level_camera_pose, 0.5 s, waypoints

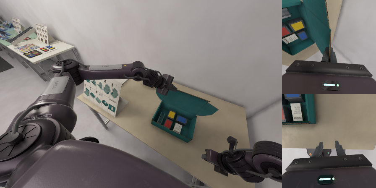R 345 577 64, 9 98 18, 90 0 -44, 40. L 209 423 411, 78 59 21, 36 -70 62, 3. Base. Head 26 49. Camera 719, 0 75 66, 100 0 0
R586644266509598518590500456040 L552606353578559521536430562003 B500500500 E500500

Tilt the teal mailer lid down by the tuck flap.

L548610345588531537518407533000
